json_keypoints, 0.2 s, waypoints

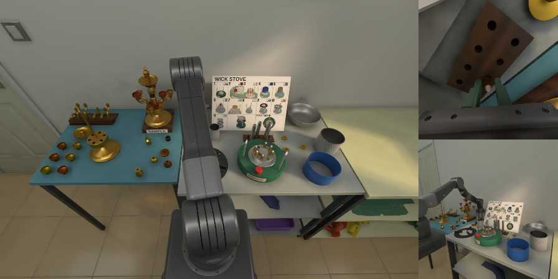R 790 95 827, 14 15 -98, -73 68 0, 25. Base. Head 0 48. Camera -88 1 1575, 67 0 -75, 0 -100 0
{"arm": {"points": [772.8, 76.9, 944.6, 806.2, 79.9, 827.2, 773.5, 110.3, 827.2]}, "base": [0.0, 0.0, 0.000], "head": [0.001, 0.839]}

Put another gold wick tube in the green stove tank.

{"arm": {"points": [772.7, 76.4, 944.4, 804.0, 81.4, 827.1, 775.7, 107.7, 827.0]}, "base": [0.0, -0.1, 0.000]}
